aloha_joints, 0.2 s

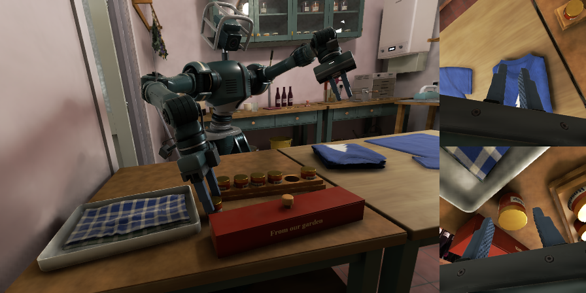R joints 82 61 -95 51 -75 69 -51, 542 -529 870, 19 14 -97, -62 79 0, 57. L joints 106 2 -100 58 -86 67 -18, 631 -48 1066, 43 -19 -88, -88 -30 -36, 18. Torso joints 386. Base. Camera 888 -768 1105, -76 60 -26, 64 77 -8
[1.844, 0.042, -1.751, 1.005, -1.508, 1.161, -0.317, 0.17, 1.424, 1.060, -1.660, 0.897, -1.303, 1.198, -0.892, 0.52, 0.386, 0.000, 0.000, 0.000]

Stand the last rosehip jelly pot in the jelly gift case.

[1.844, 0.042, -1.751, 1.005, -1.508, 1.161, -0.317, 0.17, 1.405, 1.055, -1.659, 0.890, -1.299, 1.179, -0.888, 0.52, 0.386, 0.000, 0.000, -0.001]
